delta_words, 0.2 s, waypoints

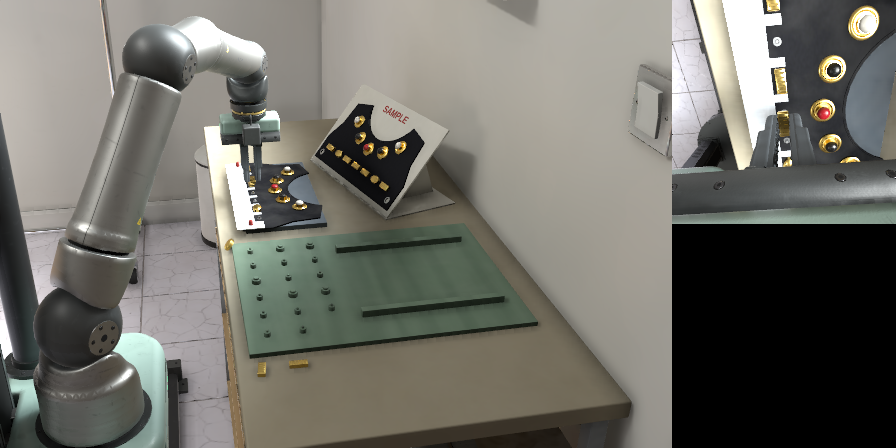R -163 616 1421, 0 100 0, 98 0 19, 10. Camera 671, 0 45 89, 100 0 0

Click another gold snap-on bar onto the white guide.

R down 21 near 1 tipaway 0 close 10
